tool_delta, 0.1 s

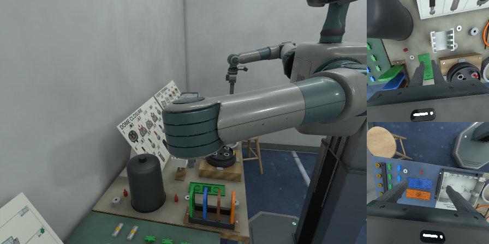R 328 432 1351, 0 100 0, -22 0 -98, 128. L 15 480 654, 1 100 1, 22 -1 97, 24. Base. Camera 601, -2 41 91, 100 4 0

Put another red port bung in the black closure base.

R500500500500500500500 L528441525501500500500 B500500500
